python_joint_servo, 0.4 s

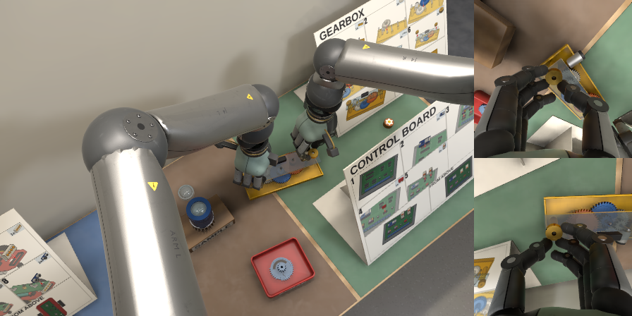R joints 79 14 -99 65 -75 -5 44, 597 -90 69, 0 1 -100, -12 99 1, 3, tips 0 -10 143, 23 20 147, 0 11 145, -23 2 142. L joints 95 9 -128 81 -53 10 -55, 558 68 68, 0 0 -100, 78 -62 0, 11, tips 0 15 144, 23 -16 146, 0 -13 146, -23 -1 141. Torso joints 814. Base. Camera 157 172 961, 45 -7 -89, -25 -97 -5
right.servo_j([1.380, 0.249, -1.725, 1.138, -1.302, -0.084, 0.769])
right.gripper.move(0.003)
right.move_thumb(0.000, -0.010, 0.143)
right.move_index(0.023, 0.020, 0.147)
right.move_middle(0.000, 0.011, 0.145)
right.move_ring(-0.023, 0.002, 0.142)
left.servo_j([1.660, 0.151, -2.240, 1.410, -0.932, 0.178, -0.952])
left.gripper.move(0.011)
left.move_thumb(0.000, 0.015, 0.144)
left.move_index(0.023, -0.016, 0.146)
left.move_middle(0.000, -0.013, 0.146)
left.move_ring(-0.023, -0.001, 0.141)
torso.move(0.814)
base.move(0.000, 0.000, 0.000)

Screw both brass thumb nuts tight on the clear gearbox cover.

right.servo_j([1.395, 0.257, -1.748, 1.182, -1.300, -0.076, 0.641])
right.gripper.move(0.020)
right.move_thumb(0.000, -0.022, 0.144)
right.move_index(0.023, 0.028, 0.146)
right.move_middle(0.000, 0.022, 0.146)
right.move_ring(-0.023, 0.017, 0.145)
left.servo_j([1.644, 0.166, -2.205, 1.388, -0.968, 0.173, -0.825])
left.gripper.move(0.027)
left.move_thumb(0.000, 0.025, 0.144)
left.move_index(0.023, -0.025, 0.146)
left.move_middle(0.000, -0.024, 0.146)
left.move_ring(-0.023, -0.017, 0.145)
